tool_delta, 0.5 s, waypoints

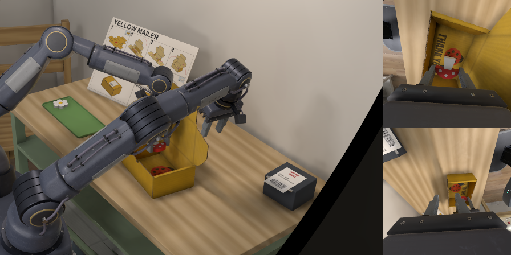R 118 917 1522, -18 94 29, -84 0 -54, 40. L -36 1041 1623, 0 100 -1, 75 0 66, 56. Base. Camera 1161, 3 51 86, 100 -7 0

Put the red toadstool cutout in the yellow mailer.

R500500500500500500500 L500503560500500501490 B500500500
